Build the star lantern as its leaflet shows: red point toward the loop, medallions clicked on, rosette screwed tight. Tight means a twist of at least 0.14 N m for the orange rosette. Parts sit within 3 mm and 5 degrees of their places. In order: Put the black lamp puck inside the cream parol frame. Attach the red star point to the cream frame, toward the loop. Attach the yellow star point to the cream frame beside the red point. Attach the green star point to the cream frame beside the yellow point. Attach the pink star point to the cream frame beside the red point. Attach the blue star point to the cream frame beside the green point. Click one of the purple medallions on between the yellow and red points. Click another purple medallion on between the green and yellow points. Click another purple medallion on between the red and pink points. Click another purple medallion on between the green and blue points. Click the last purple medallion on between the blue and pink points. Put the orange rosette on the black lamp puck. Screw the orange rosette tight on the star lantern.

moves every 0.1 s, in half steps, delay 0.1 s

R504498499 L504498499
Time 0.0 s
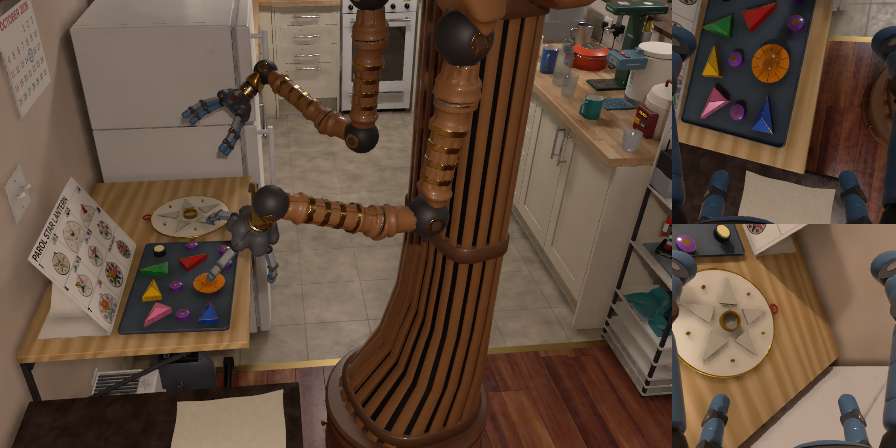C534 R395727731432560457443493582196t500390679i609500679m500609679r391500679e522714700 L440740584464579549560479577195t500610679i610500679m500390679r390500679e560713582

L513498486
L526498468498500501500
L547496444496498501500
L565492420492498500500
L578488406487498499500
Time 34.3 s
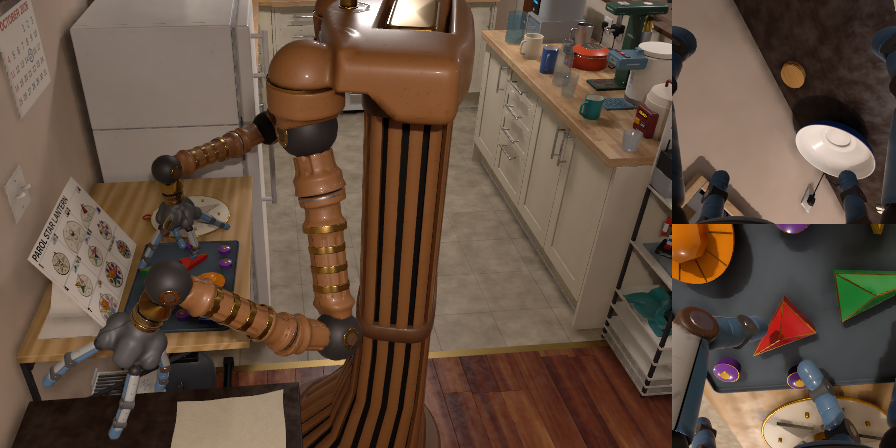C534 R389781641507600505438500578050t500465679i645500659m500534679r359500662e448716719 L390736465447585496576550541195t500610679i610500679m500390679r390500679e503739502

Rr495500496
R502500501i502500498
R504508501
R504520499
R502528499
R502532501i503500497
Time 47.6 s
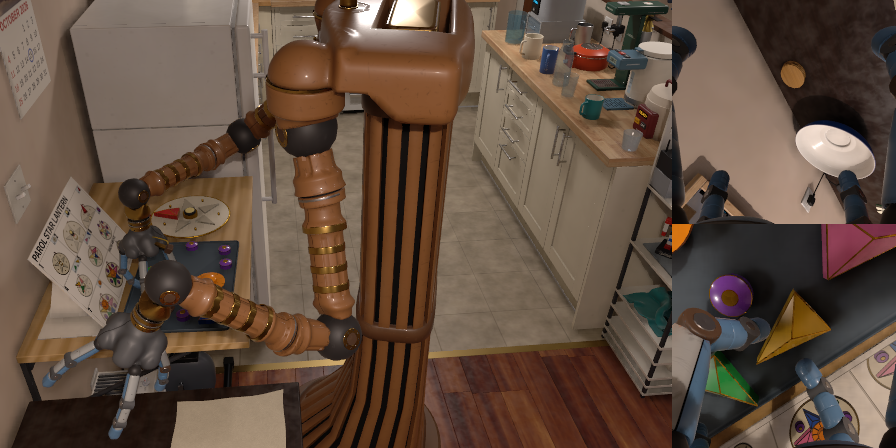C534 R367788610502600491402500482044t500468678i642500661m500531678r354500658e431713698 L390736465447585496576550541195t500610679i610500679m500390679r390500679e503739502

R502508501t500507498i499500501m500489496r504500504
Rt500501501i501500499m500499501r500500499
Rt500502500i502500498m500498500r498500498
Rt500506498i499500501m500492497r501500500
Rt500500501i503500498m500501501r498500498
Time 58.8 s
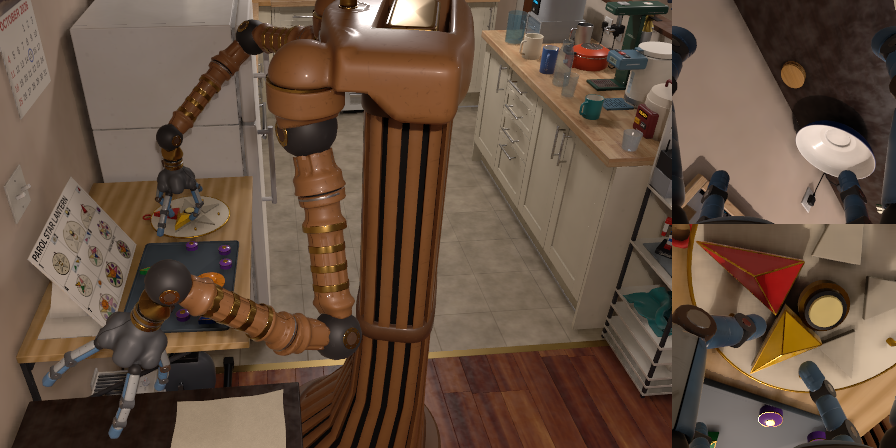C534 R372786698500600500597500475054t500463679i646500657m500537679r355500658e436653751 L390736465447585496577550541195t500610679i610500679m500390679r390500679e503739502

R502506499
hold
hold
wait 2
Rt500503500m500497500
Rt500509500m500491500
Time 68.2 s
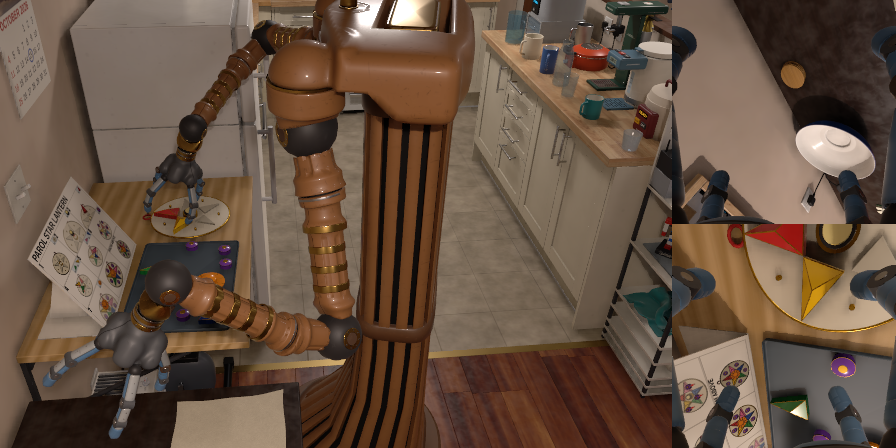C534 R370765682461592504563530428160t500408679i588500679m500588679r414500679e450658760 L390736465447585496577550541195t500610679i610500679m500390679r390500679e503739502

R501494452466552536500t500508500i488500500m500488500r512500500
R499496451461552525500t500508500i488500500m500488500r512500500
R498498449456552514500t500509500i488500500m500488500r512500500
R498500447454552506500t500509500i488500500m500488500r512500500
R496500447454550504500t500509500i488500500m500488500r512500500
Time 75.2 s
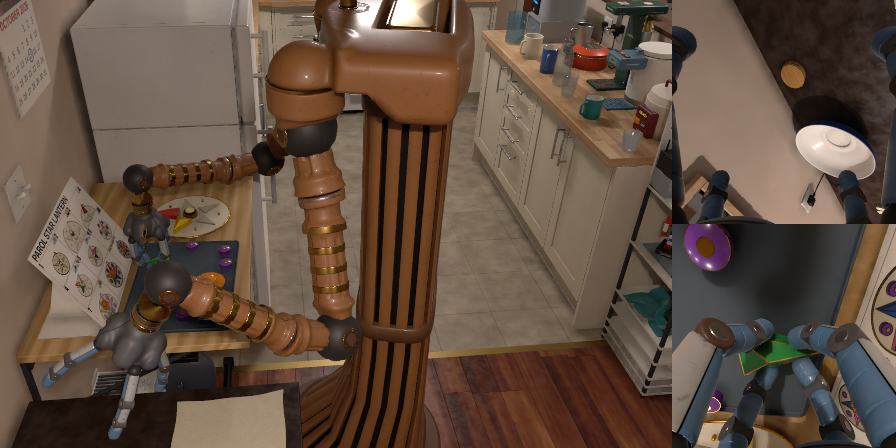C534 R364783632498600500416498554035t500472683i518500680m499526680r467511684e449729693 L389736465447585496577550541195t500610679i610500679m500390679r390500679e503739502

R520448528498470530500i487503493m502486494e566530523
R520460528498470532500t500513494i489506494m504489495r516489493e575530523
R518470528502472531500m505491496r512489495e570524522
R518478526505478526500
R517480524504480524500i491507495m506491495
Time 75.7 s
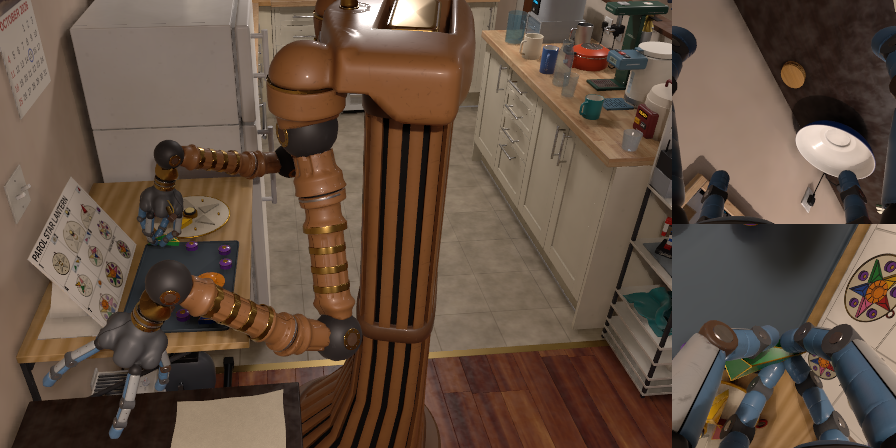C534 R368768639469595495408472527017t500480680i512497676m497516678r478509679e471737701 L390736465447585496577550541195t500610679i610500679m500390679r390500679e503739502

R517480524506480523500e569520502
R518482528508478523500e566516507
R519482532513478523500t500510495i491508495m507490495r511488495
R520482534515478523500
R521482540518474520500
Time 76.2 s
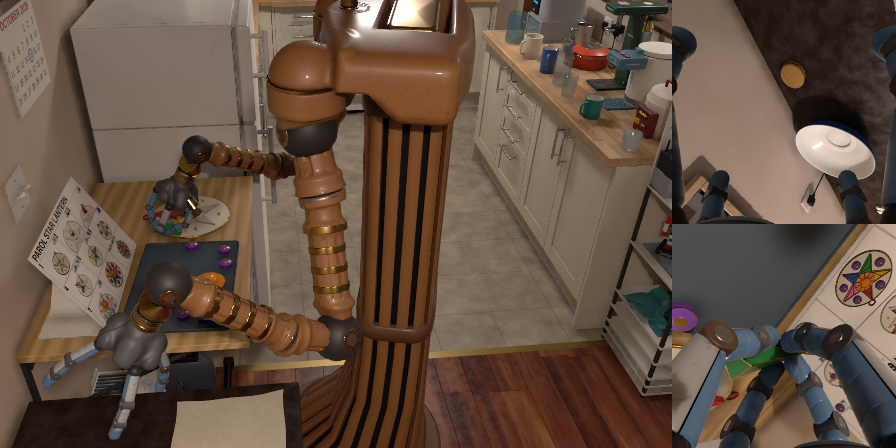C534 R371763646452587494413452507017t500480680i512497676m497516677r478509679e486740704 L390736464447585496577550541195t500610679i610500679m500390679r390500679e503739502

R528482557528464517500i492509495m508490495r510487496
R535484569537458513500
R537488575541456505500
R537492575543454499500
R535496575545454496500
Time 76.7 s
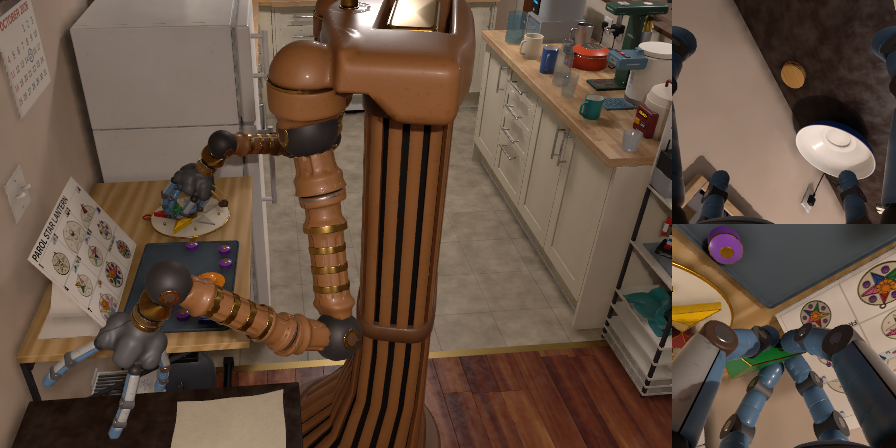C534 R379759661441580499425444464017t500480680i512497677m497517678r477509680e493726733 L390736465447585496577550541195t500610679i610500679m500390679r390500679e503739502

R533502574544456494500
R532510572543456490500
R531514568539454485500
R528520563535454476500
R525524560530454467500
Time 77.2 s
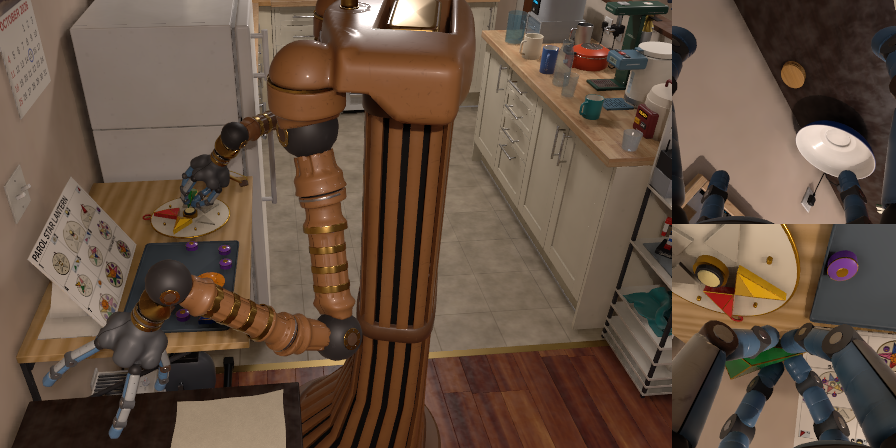C534 R388761681445583508449474418017t500480680i512497677m498517678r477509680e491699758 L390736465447585496576550541195t500610679i610500679m500390679r390500679e503739502

R518528551524454460500
R512532544516454454500m508490494r509486496
R510534537508454452500
R506536529500454454500
R504542522497456457500
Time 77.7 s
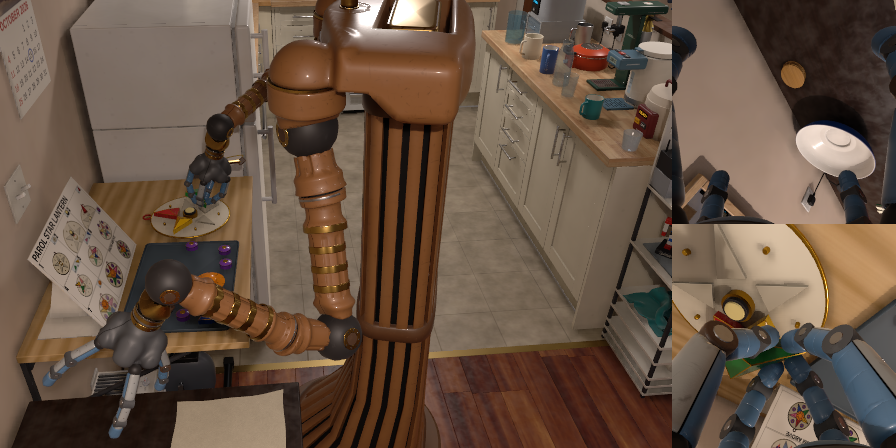C534 R394771696478597506492504400017t500480680i512497676m498517678r477509680e471668767 L390736465447585496576550541195t500610679i610500679m500390679r390500679e503739502

R502544516494460464500
R500540508496470478500
R501532504497482490500
R504516499
hold
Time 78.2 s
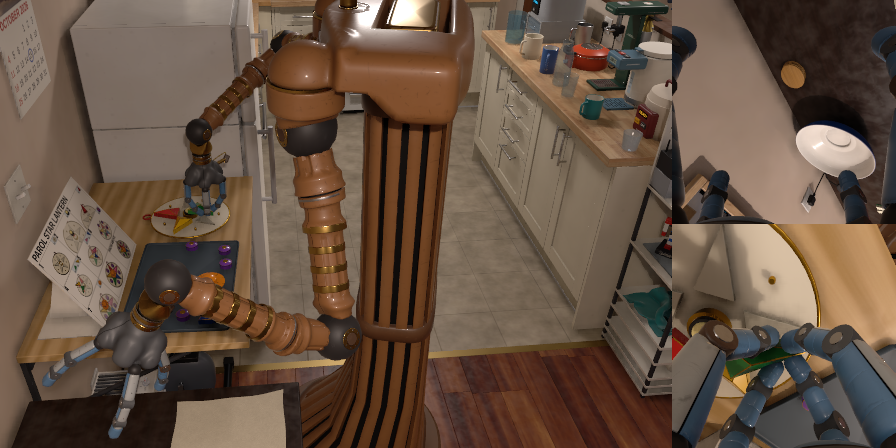C534 R395781699500600500521500402017t500480680i512497676m498517677r477509680e462665764 L390736465447585496577550541195t500610679i610500679m500390679r390500679e503739502

hold
hold
hold
hold
R501500498
hold
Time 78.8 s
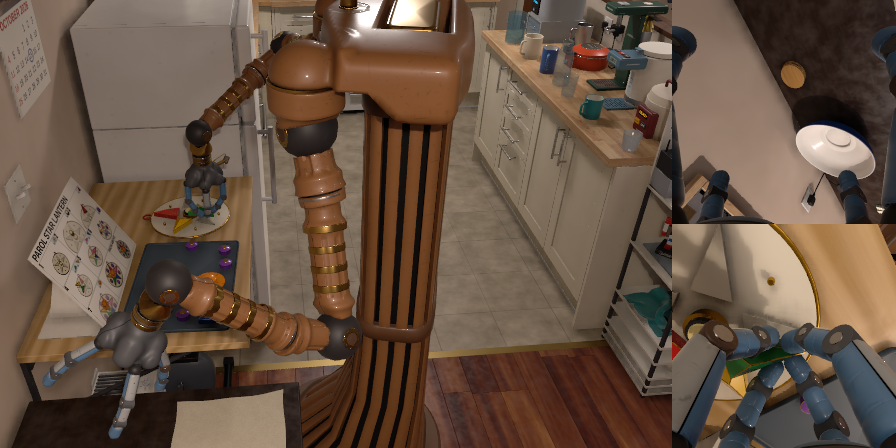C534 R395782698500600500521500402017t500480680i512497676m498517677r477509680e462665764 L390736465447585496576550541195t500610679i610500679m500390679r390500679e503739502

hold
hold
R510502499500510500500
R518506497498520499500
R518510497498516499500
R510512499
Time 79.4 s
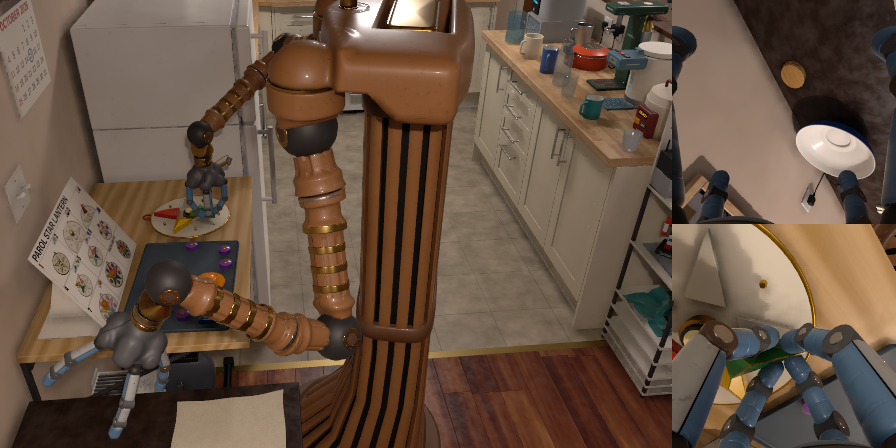C534 R397783698500600499512499401017t500480680i512497676m498517677r477509680e464668765 L390736465447585496577550541195t500610679i610500679m500390679r390500679e503739502

R504518501500502500500
R502520499
R502518499
R502514499
R502510499
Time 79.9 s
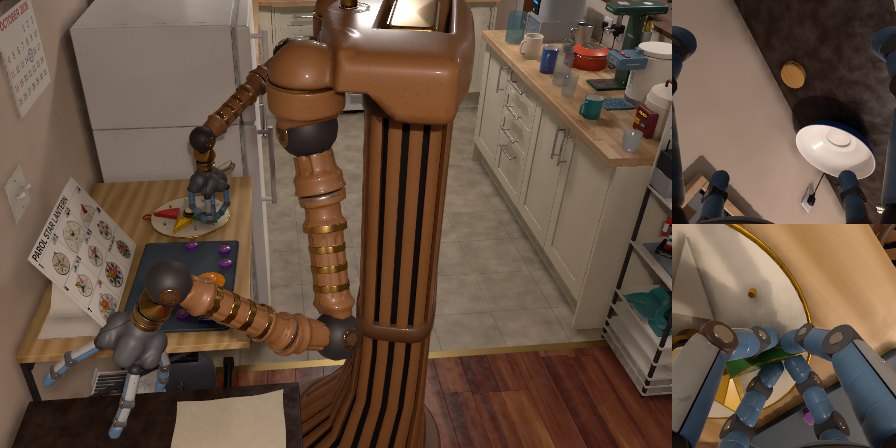C534 R398788698501600499510499401017t500480680i512497676m498517677r477509680e464671764 L390736465447585496577550541195t500610679i610500679m500390679r390500679e503739502

R502508499
R502506499
R502504499
hold
hold
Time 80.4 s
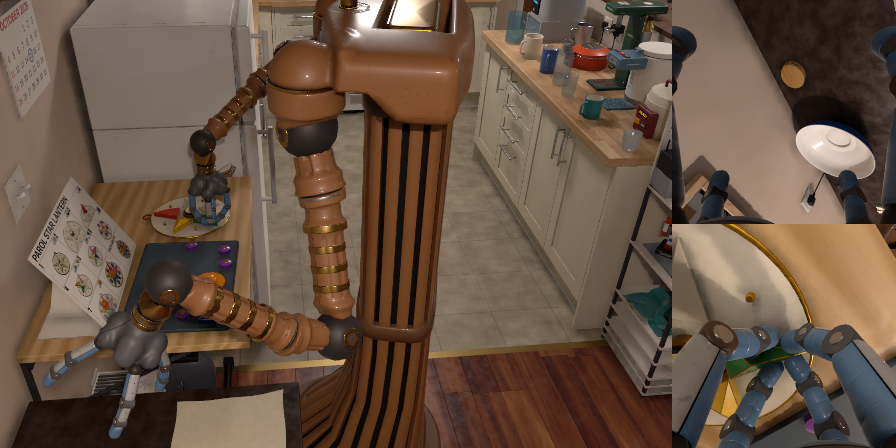C534 R398790698501600499510499401017t500480680i512497676m498517677r477509680e464672763 L390736465447585496576550541195t500610679i610500679m500390679r390500679e503739502

hold
Rt501505498i496504498m504495498r504496499
R502496499t500501500i499500500m500499500r501500500
Rt500499500i501500500m500501500r499500500
Rt500498500i502500500m500502500r498499500
Rt500498499i503501499m501502499r498499499
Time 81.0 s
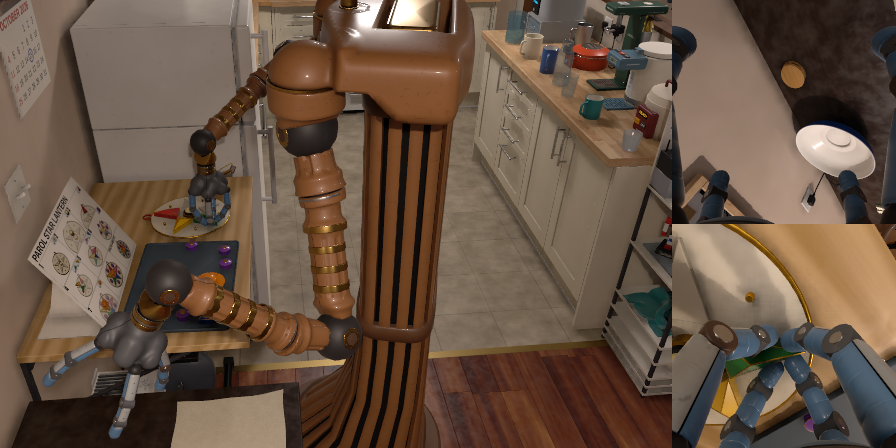C534 R398790698501600499510499401021t500478680i513497677m497518678r476510680e464672763 L390736465447585496576550541195t500610679i610500679m500390679r390500679e503739502

Rt500497500i503501500m501503500r497499500
Rt500492499i512501501m502509500r492495499
Rt500487499i518502502m502515501r488493499
Rt500485499i522502502m502519501r485496499
R502496501t500487499i520502501m501517501r482495499
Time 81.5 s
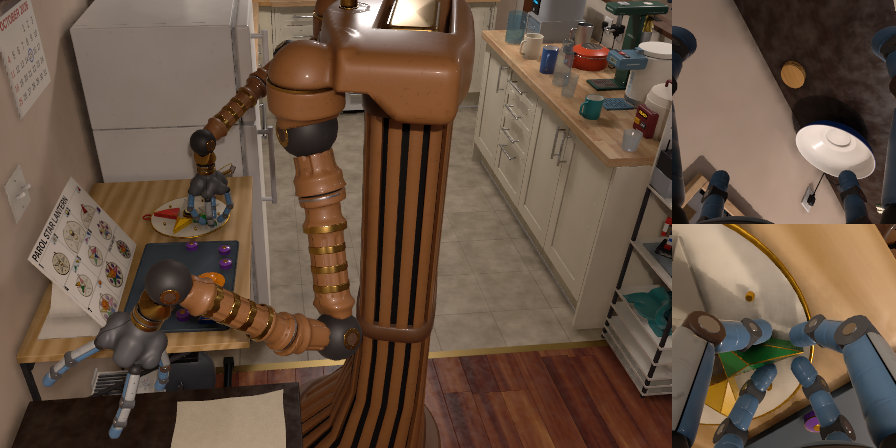C534 R398790698501600499510499401047t500465679i529499678m499531678r465505678e464672763 L390736465447585496576550541195t500610679i610500679m500390679r390500679e503739502

R502484501i513501501r485494500
R502466499r493495500
R502446499r501498501
R502432499r505500500
R500430500e499456513
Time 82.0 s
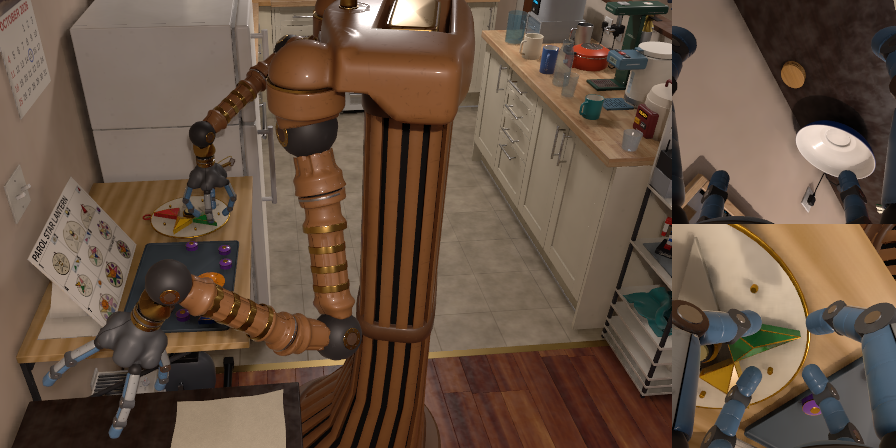C534 R398781698500600499510499401066t500457679i542500679m499542679r453500679e465668765 L390736465447585496576550541195t500610679i610500679m500390679r390500679e503739502

R504440499e496458509
R502458499
R502478499r501500500
R502492499
hold
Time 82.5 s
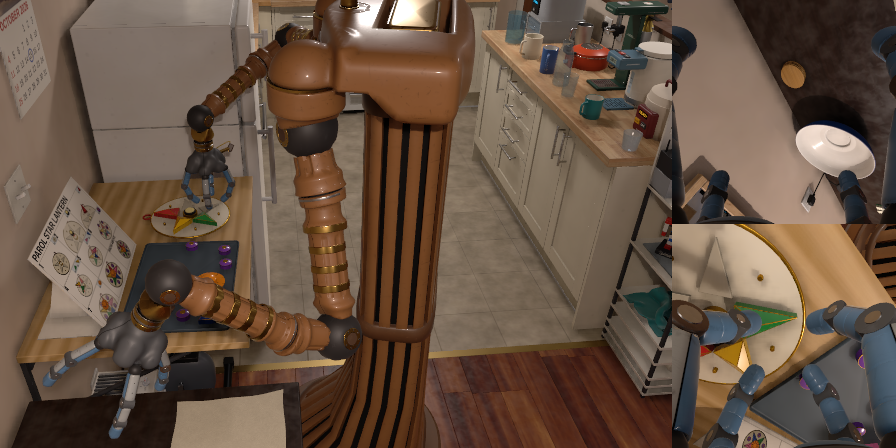C534 R398769698500600499510499401066t500457679i542500679m499542679r457500678e465659767 L390736465447585496576550541195t500610679i610500679m500390679r390500679e503739502

R502498499
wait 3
Rt500497501i506500502m501504501r495500502
Rt500481506i522500505m501520505r474500506
Rt500459506i559500503m500543505r438500502
Rt500445501i582500488m500556501r413500485
Rt500452495i573500480m500548496r431500481
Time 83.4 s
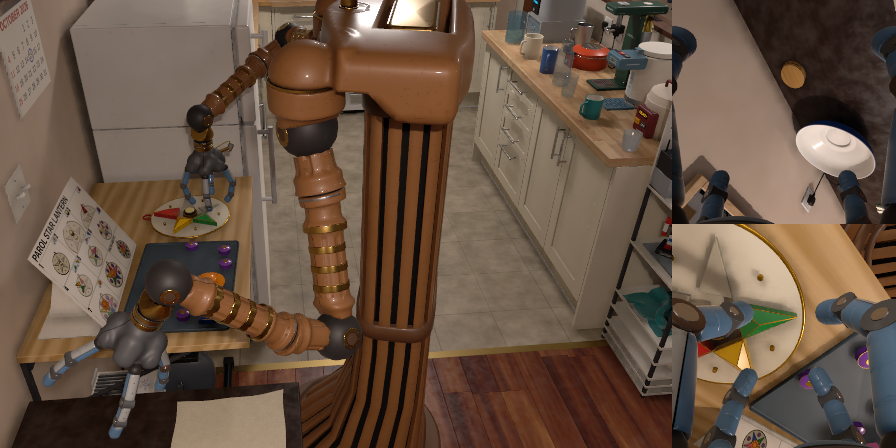C534 R398769698501600499510499401121t500429685i578500685m500570685r418500685e465659767 L390736465447585496576550541195t500610679i610500679m500390679r390500679e503739502

Ri544500481m500530494
Rt500488496i520500488r484500489
Rt500496499i512500491r488500491
Rt500498499i510500492r489500491
hold
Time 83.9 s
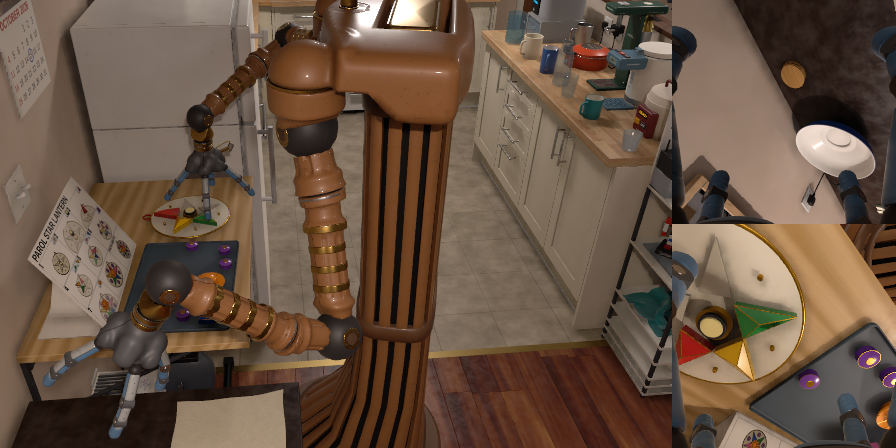C534 R398769698501600499510499401196t500390679i640500662m500609679r359500662e465659767 L390736465447585496576550541195t500610679i610500679m500390679r390500679e503739502

R501492489501498504500t500510500m500495500
R498482469504494507500t500513500m500489500r499500499
R495472445512490515500t500512500m500489500
R495466422522486527500t500508500m500489500
R496464408527482538500t500506500m500489500
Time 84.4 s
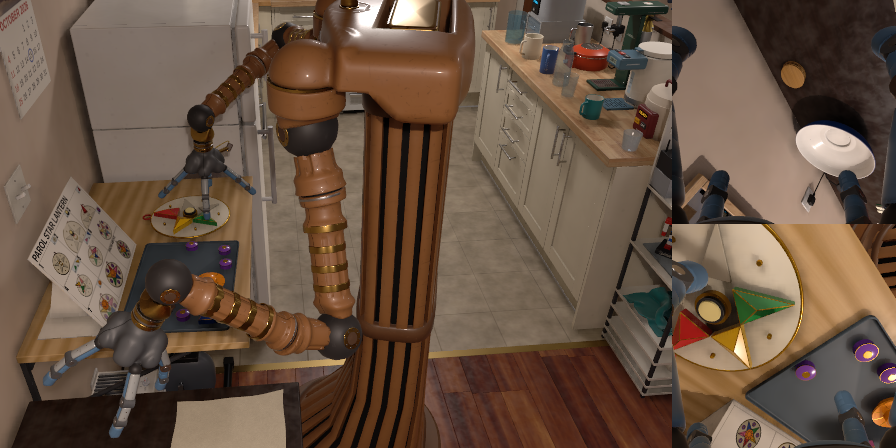C534 R397766692495600503514504401178t500402679i646500658m500599679r354500658e461659766 L390736465447585496576550541195t500610679i610500679m500390679r390500679e503739502

R495468398529480544500m500489500
R493472392525478545500t500505500m500489500
R491476384520476542500t500507500m500489500
R488480381513476534500t500508500m500489500
R485486378505474519500t500508500m500489500
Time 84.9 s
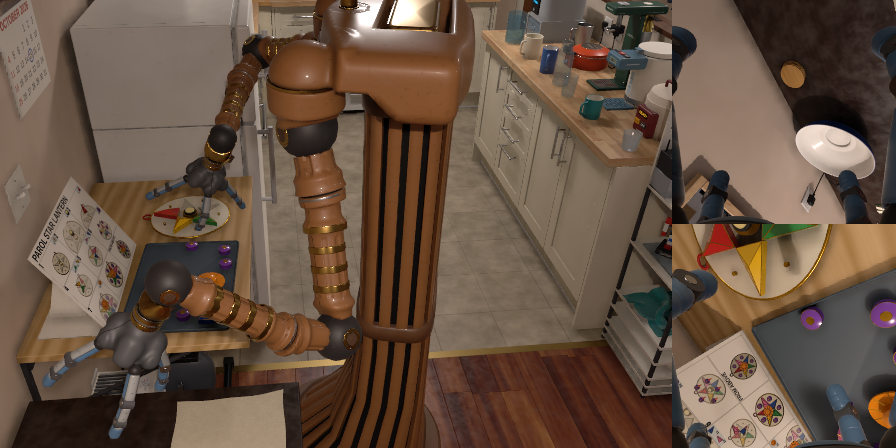C534 R392757661453586520527535410150t500412679i646500658m500582679r354500657e432668744 L390736465447585496577550541195t500610679i610500679m500390679r390500679e503739502

R485492376501474510500t500508500m500489500e425518408
R483496376500474508500t500508500m500489500
R483502378500472506500t500508500m500488500
R483506378499472504500t500508500m500488500
R484514380502472506500t500508500m500488500
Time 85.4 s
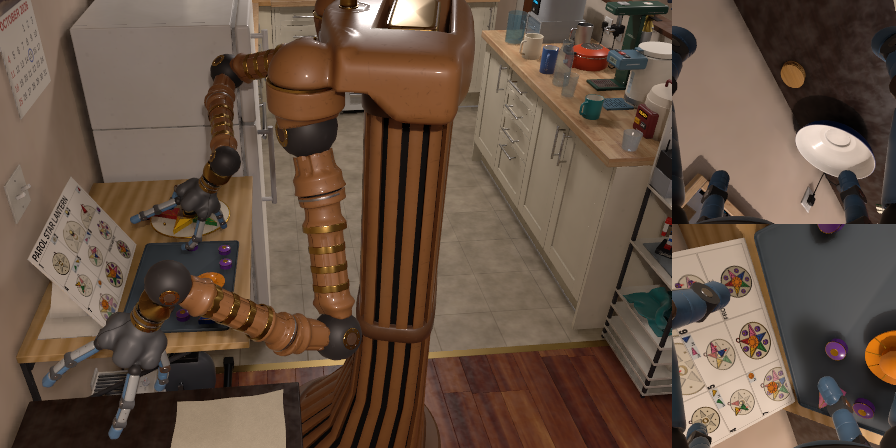C534 R387755630442581510542540419124t500423679i646500658m500567679r354500657e417672723 L390736465447585496577550541195t500610679i610500679m500390679r390500679e503739502

R484522380502472506500t500510500m500487500e457510402
R483528384503472495500t500511500m500487500
R479536394506470476500t500512500m500487500
R478542411507472459500t500512500m500487500
R479542431508476446500t500512500m500487500
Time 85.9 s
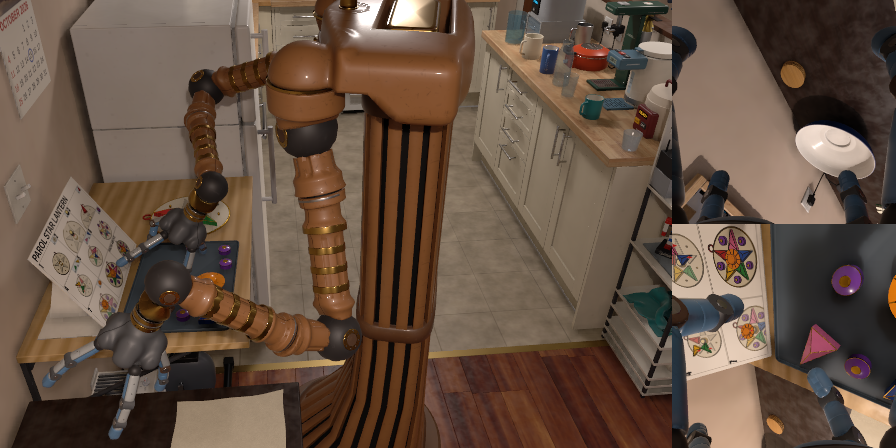C534 R381764594449586498567538437087t500440679i646500658m500547679r354500657e404673693 L390736464447585496576550541195t500610679i610500679m500390679r390500679e503739502

R482544449508478440500t500513500m500487500
R484548463506478440500t500513500m500493500
R487548477503482451500t500513500m500495499
R493544489500488469500t500513499
R498532501500492485500t500502499i499500501m500495498r501500501
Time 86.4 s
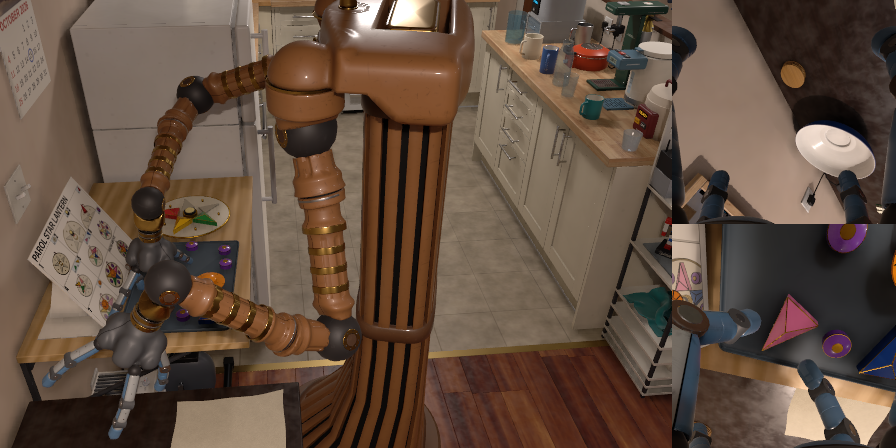C534 R378777583493600500588506453057t500458679i646500658m500534679r354500657e402674680 L390736465447585496577550541195t500610679i610500679m500390679r390500679e503739502

R503514503t500503498i495500505m500491497r504500503
Rt500503500i500500499m500500501r500501500
Rt500504500i500501500m500499500r501500500
Rt500505499i497500502m500496498r504500503
Rt500501501i502500498m500503501r499500499
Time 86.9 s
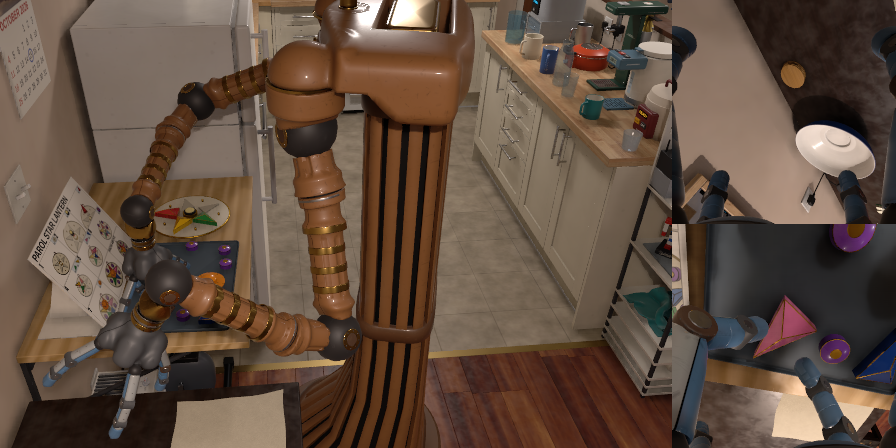C534 R378781583500600500590500456044t500467678i645500659m500530678r356500659e402676678 L390736465447585496576550541195t500610679i610500679m500390679r390500679e503739502

Rm500504501
Rr496500497
R501498504
hold
hold
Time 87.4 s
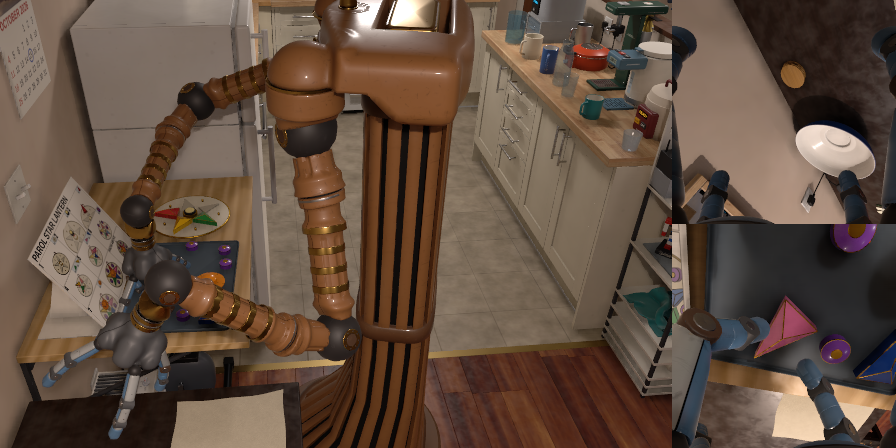C534 R377781583500600500590500456046t500467679i646500657m500532679r354500657e402676678 L390736465447585496576550541195t500610679i610500679m500390679r390500679e503739502

hold
R502508499
R504520499500502500500
R504528501e503512489
R502532501e503510489
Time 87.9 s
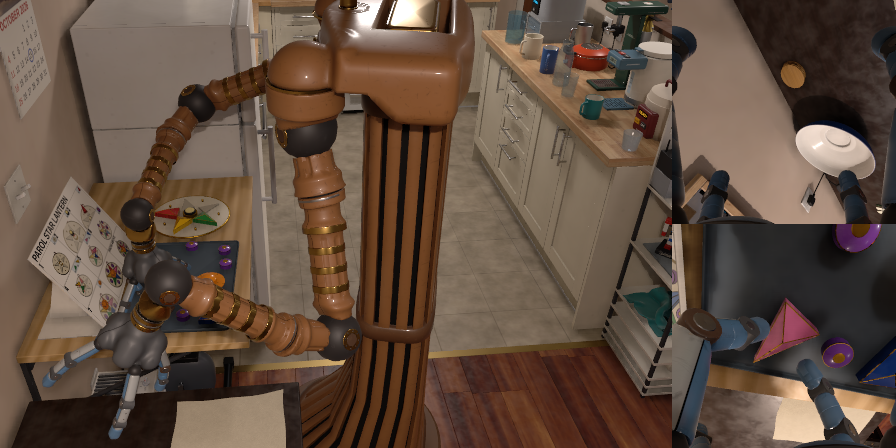C534 R377784583500600500589500455046t500467679i646500657m500533679r354500657e403678677 L390736465447585496576550541195t500610679i610500679m500390679r390500679e503739502

R502530501e506516490
R502524501e506516492
R502514501
R502506501
hold
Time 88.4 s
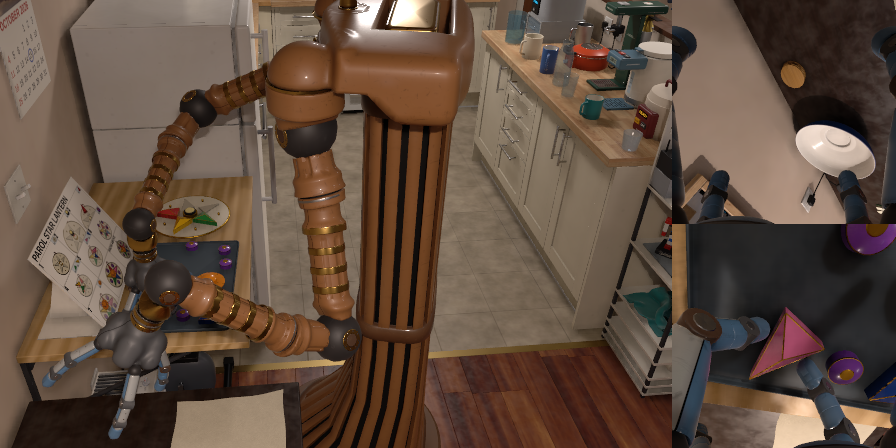C534 R377791583500600500589500455046t500467679i646500657m500533679r354500657e404681675 L390736465447585496577550541195t500610679i610500679m500390679r390500679e503739502

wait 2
Rt500506500m500495500
Rt500512500m500489500
Rt500512500m500488500
Rt500503499i500500501m500496499
Rt500506496i497500503m500490494r503500502
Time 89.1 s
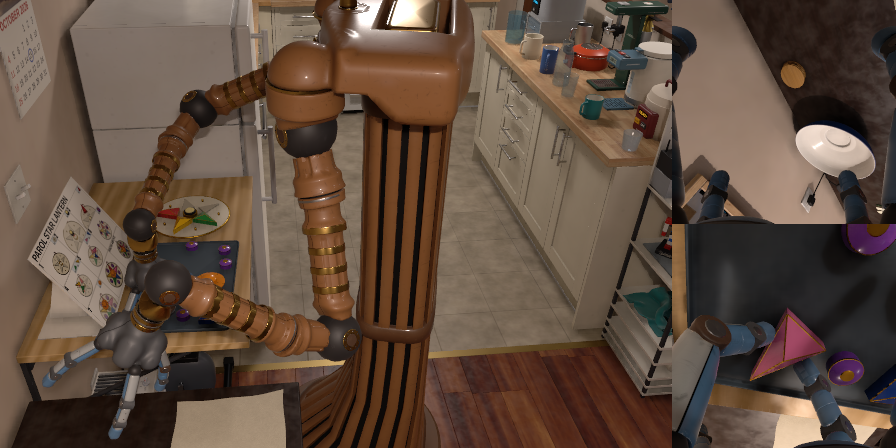C534 R377791582500600500589500455032t500476681i646500657m500527681r354500657e404681675 L390736465447585496576550541195t500610679i610500679m500390679r390500679e503739502

Rt500511492i494500505m500482489r507500506
Rt500515491i493500506m500478487r507500506
Rt500515491i492500506r508500506
Rt500516492i492500506m500478488r508500506
Ri492500506r508500506
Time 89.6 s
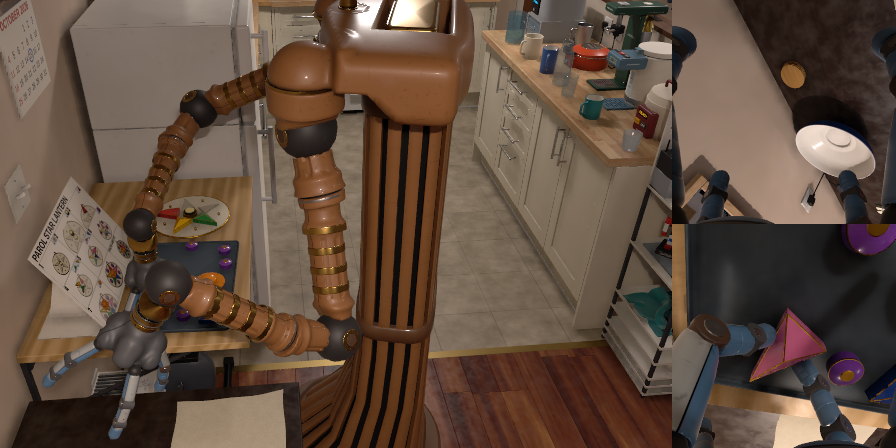C534 R377791583500600500589500455030t500476678i639500663m500525678r361500664e404681675 L390736465447585496577550541195t500610679i610500679m500390679r390500679e503739502

Ri492500505r508500505
Ri492500505r508500505
Ri492500505r508500505
Ri503500497r497500497
Ri503500497r497500497
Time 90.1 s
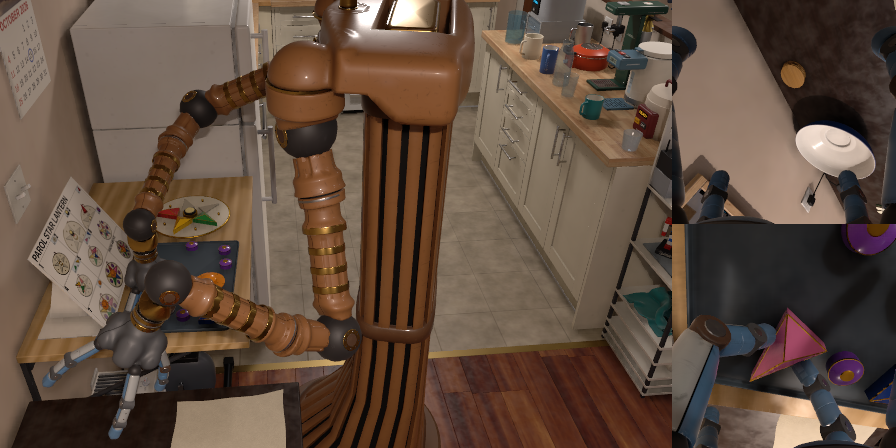C534 R377791583500600500589500455030t500476678i627500671m500525678r373500672e404681675 L390736465447585496576550541195t500610679i610500679m500390679r390500679e503739502

Ri503500497r497500497
Ri504500497r497500497
Ri506500496r496500496
Ri506500496r495500496
Ri505500496r493500495
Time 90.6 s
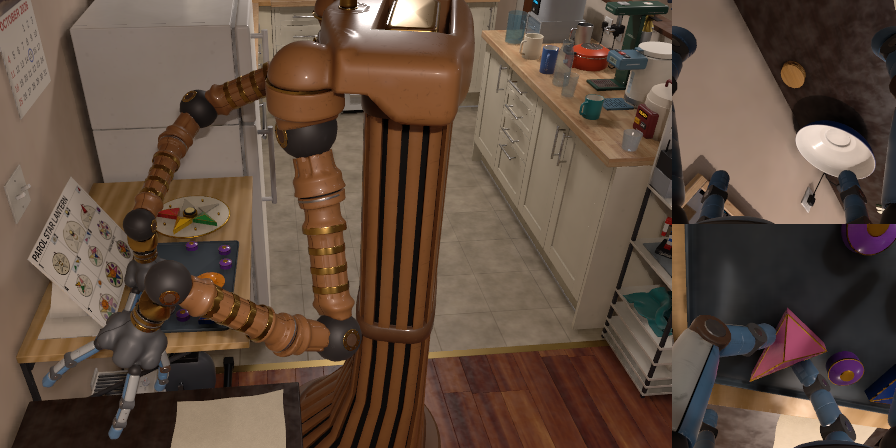C534 R377791583500600500589500455030t500476678i633500666m500525678r369500667e404681675 L390736465447585496576550541195t500610679i610500679m500390679r390500679e503739502

hold
hold
hold
R502474501
R502448506498502501500
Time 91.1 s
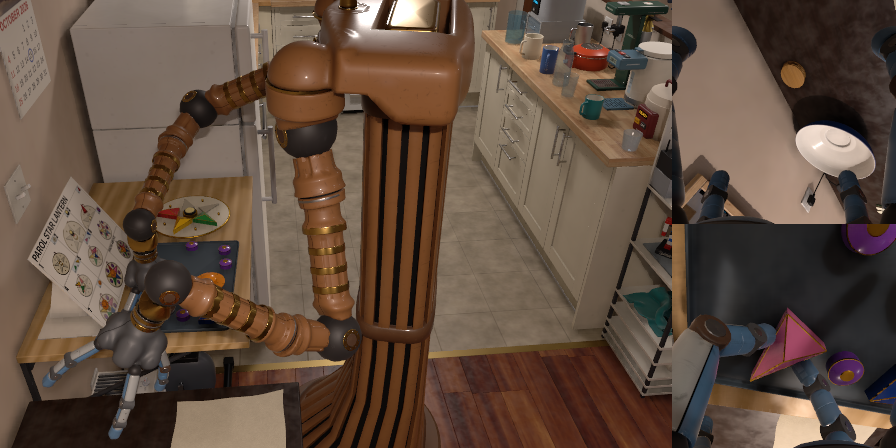C534 R378791583500600500589500455030t500476678i637500663m500525678r363500663e404681675 L390736465447585496576550541195t500610679i610500679m500390679r390500679e503739502

R501420518497508503500e490460538
R501406535494518508500e492454562
R502408553485528521500
R505422571479536531500
R506436583475538536500
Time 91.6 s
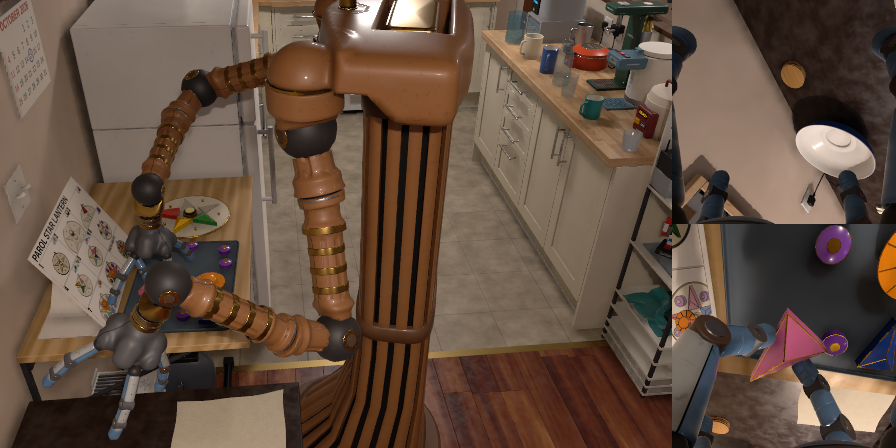C534 R377767593484598491578507437030t500476678i637500663m500525678r363500663e405671699 L390736465447585496577550541195t500610679i610500679m500390679r390500679e503739502

R506448590473538537500
R506456598474540534500
R503462603475540532500
R501468610478540527500
R501474616481540522500e602530599
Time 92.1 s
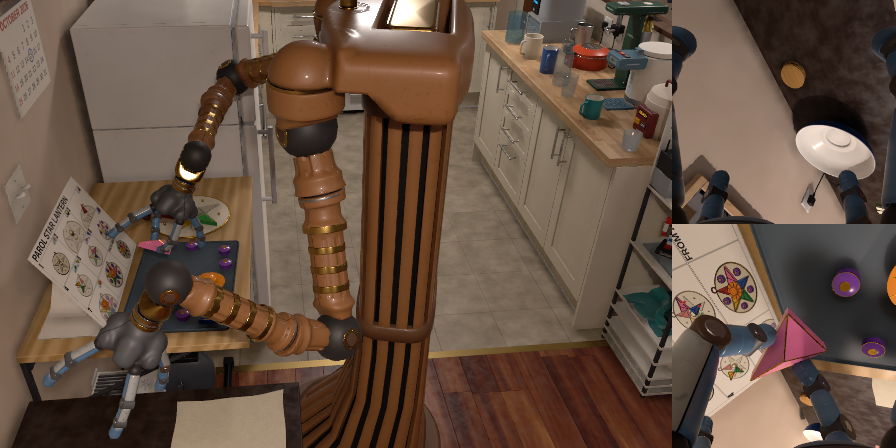C534 R376754620450585482546509412030t500476678i637500663m500525678r363500663e428679734 L390736465447585496577550541195t500610679i610500679m500390679r390500679e503739502

R497478619485540514500
R496482621489542507500
R496488623490542501500
R494494624491540498500
R494498624492540500500
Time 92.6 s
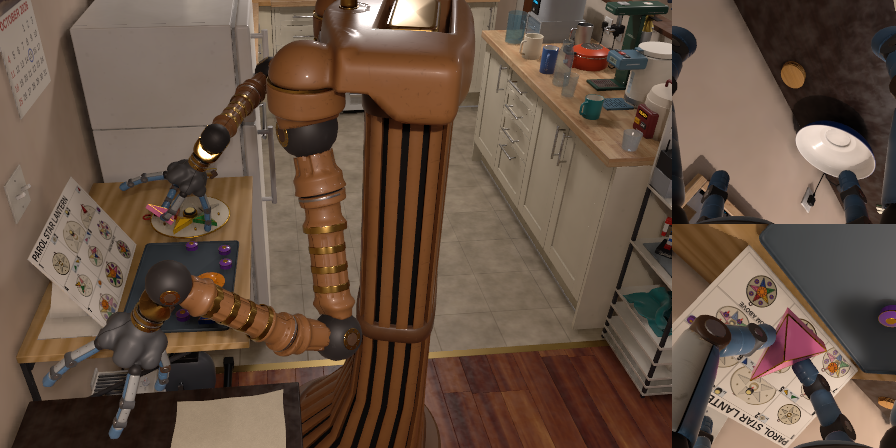C534 R375750650440580493513500401030t500476678i637500663m500525678r363500663e449682751 L390736465447585496577550541195t500610679i610500679m500390679r390500679e503739502

R494502622492542500500
R496508621490542501500e580506534
R493512620490542501500e580512528
R493516620490542501500e576516519
R492520616487542497500e564514514
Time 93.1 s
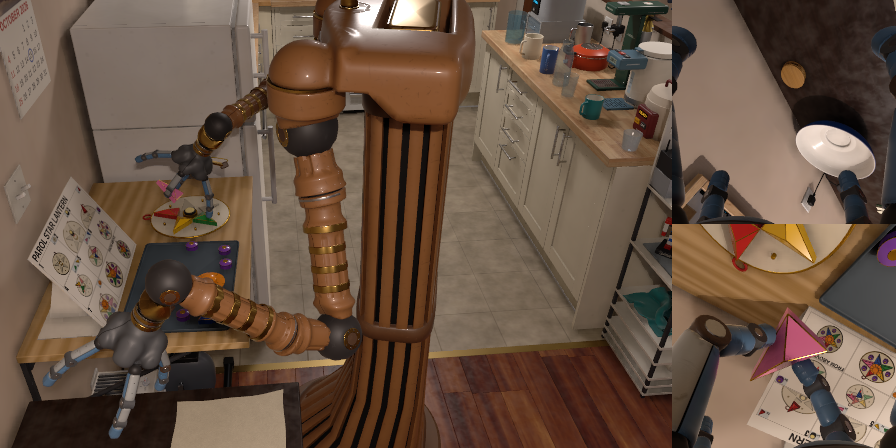C534 R373752684440580508474490404030t500476678i637500663m500525678r363500663e473684761 L390736465447585496576550541195t500610679i610500679m500390679r390500679e503739502

R491526612484544488500
R490530608482544480500
R490534598478544473500
R489540590476544467500
R490544577475542461500
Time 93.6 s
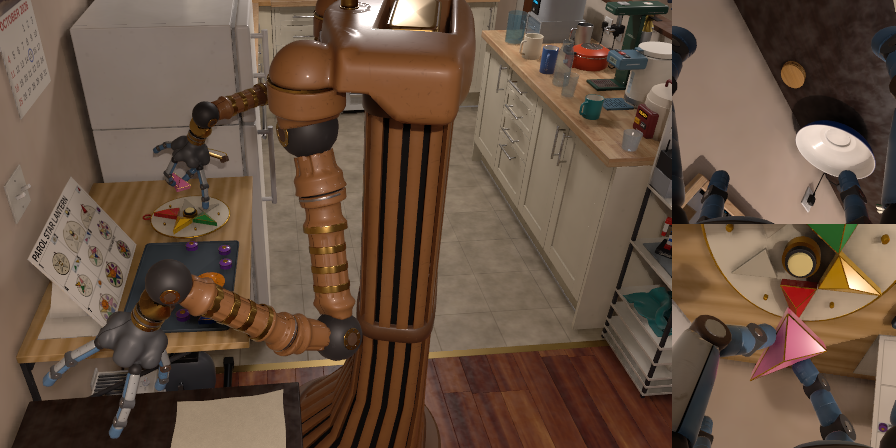C534 R371761713460591514435483426030t500476678i637500663m500525678r363500663e484687763 L390736465447585496576550541195t500610679i610500679m500390679r390500679e503739502

R490550563474542459500
R490556548477542461500
R493558535482540465500e438512469
R497554519490530478500e456514475
R500544508497518490500e478518481
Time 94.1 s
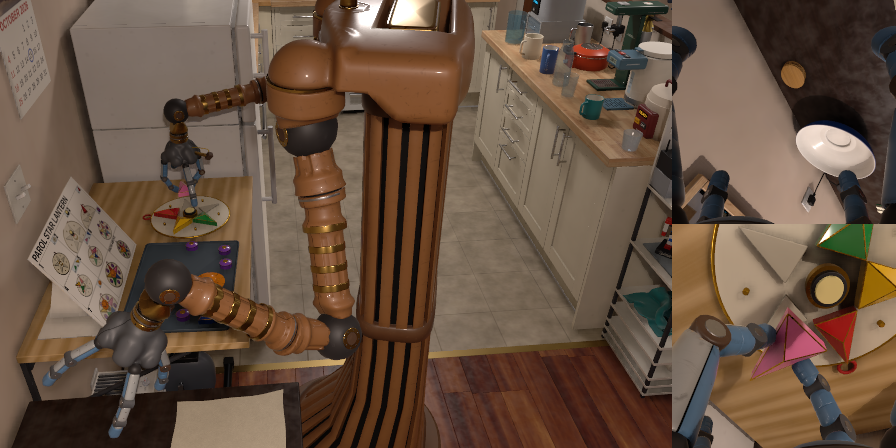C534 R369778728499600500408499461030t500476678i637500663m500525678r363500663e469691756 L389736465447585496577550541195t500610679i610500679m500390679r390500679e503739502

R502524501499508498500e491512488
hold
hold
hold
hold
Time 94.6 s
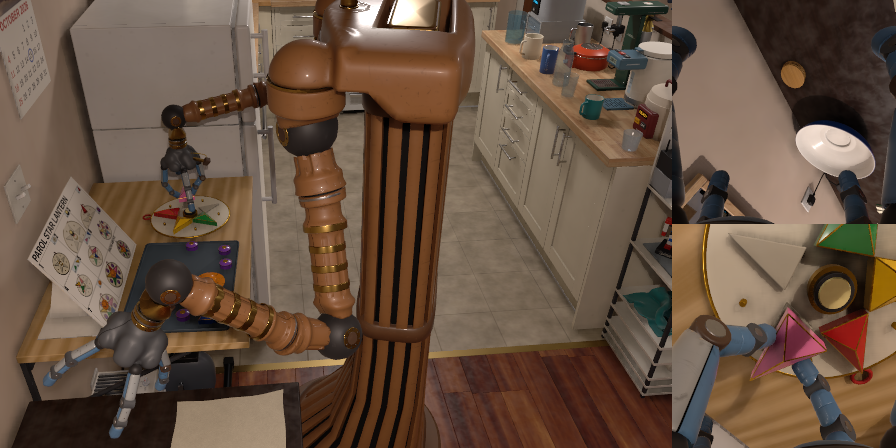C534 R370782728500600500407500464030t500476678i637500663m500525678r363500663e469692755 L390736465447585496576550541195t500610679i610500679m500390679r390500679e503739502

hold
hold
R501498498
hold
hold
hold
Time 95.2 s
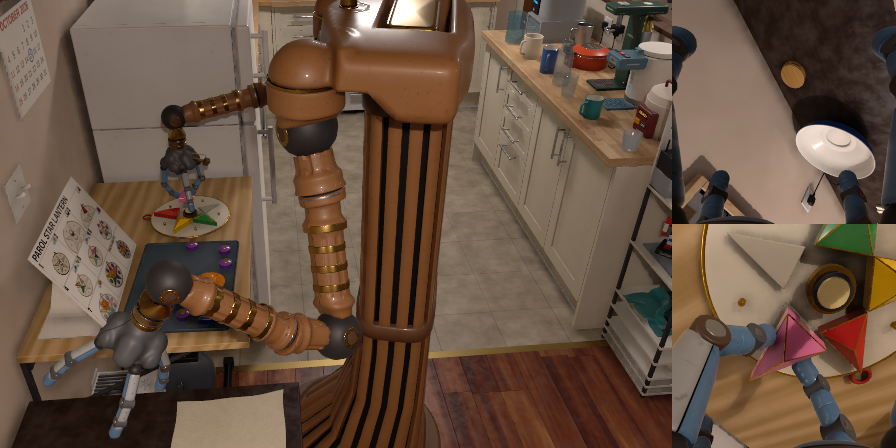C534 R369782728500600500407500464030t500476678i637500663m500525678r363500663e468693755 L390736465447585496576550541195t500610679i610500679m500390679r390500679e503739502

R502512501
R503524503502500499500
R504526501
R502522501
R502518499501500502500
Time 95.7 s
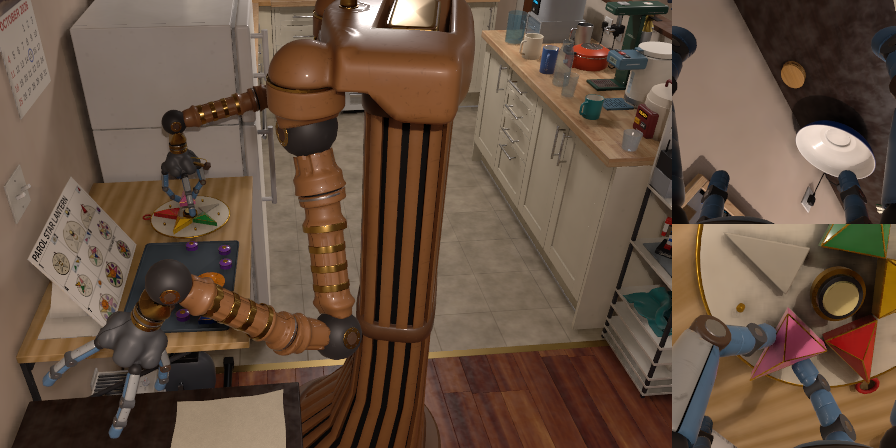C534 R370786728500600500407501464030t500476678i637500663m500525678r363500663e468694754 L390736465447585496576550541195t500610679i610500679m500390679r390500679e503739502

R502514499
R504510499
R502508499
R502506499
hold
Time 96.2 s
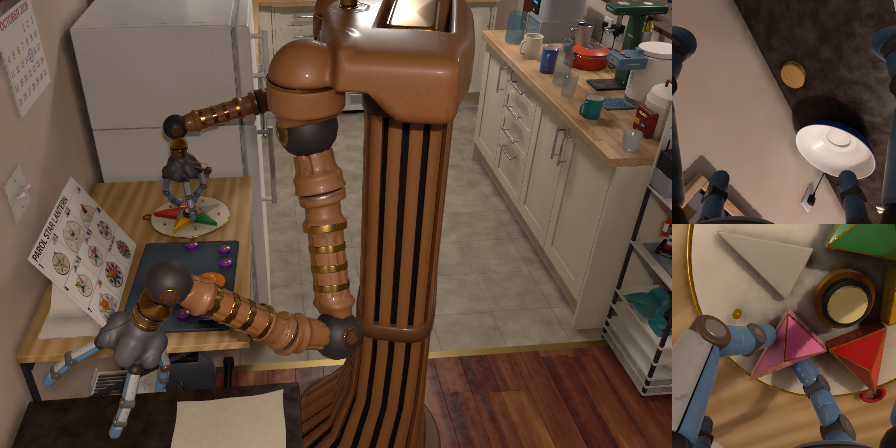C534 R370790728500600501407500464030t500476678i637500663m500525678r363500663e468696753 L390736465447585496576550541195t500610679i610500679m500390679r390500679e503739502

R502500499
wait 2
Rt500512494i502500498m500483491r498500498
R502498499t500504498i501500499m500494497r499500499
Rt500499500i500500501m500501500r501500500
Rt500499500i499500501m500501500r501500501
Rt500498500m500501500
Rt500498500m500502500
Rt500493500i502500499m500505500r499500500
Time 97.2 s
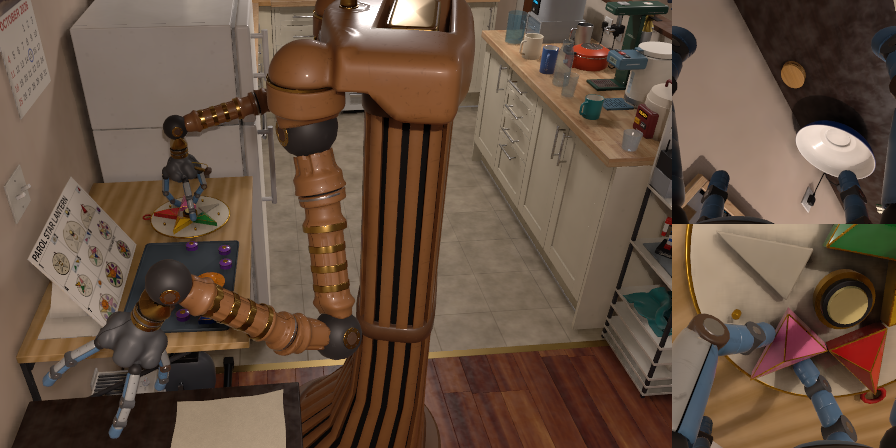C534 R370790728500600501407500464034t500474679i637500663m500528679r363500663e468696753 L390736465447585496576550541195t500610679i610500679m500390679r390500679e503739502

Rt500489500i504500498m500510500r497500499
Ri507500496m500508500
R502494499i506500496r497500498
R502482499r496500497
R502464499r495500497
